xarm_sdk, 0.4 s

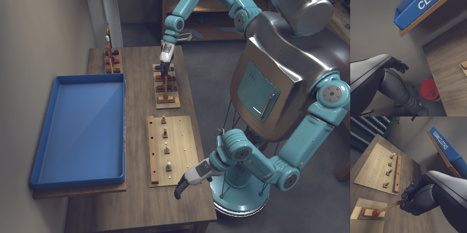R 364 -363 224, 7 -1 -100, 71 70 4, 5, tips 15 34 124, 24 56 125, 7 54 126. L 537 247 292, 0 0 -100, -100 0 0, 96, tips 15 12 123, 21 -106 124, 4 -106 125. Base. Camera 782 552 1104, -30 -56 -77, -90 43 4
right.set_servo_cartesian([364.0, -363.1, 223.7, 177.8, 3.3, 134.7])
right.set_gripper_position(48)
right.move_thumb(14.9, 34.3, 124.4)
right.move_index(23.9, 55.6, 125.2)
right.move_middle(6.9, 53.8, 125.6)
left.set_servo_cartesian([536.8, 247.0, 292.1, 179.9, 0.1, -90.0])
left.set_gripper_position(850)
left.move_thumb(15.2, 12.0, 123.1)
left.move_index(21.2, -105.7, 124.2)
left.move_middle(4.1, -106.2, 125.3)
base.move(0.0, 0.0, 0.0)

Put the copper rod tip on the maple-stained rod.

right.set_servo_cartesian([363.5, -363.6, 233.8, 178.5, 2.2, 132.5])
right.set_gripper_position(324)
right.move_thumb(14.7, 20.6, 124.4)
right.move_index(23.9, 72.1, 125.1)
right.move_middle(6.6, 72.8, 125.0)
left.set_servo_cartesian([536.6, 247.1, 292.2, 179.9, 0.1, -90.0])
base.move(-0.2, -0.1, 0.0)
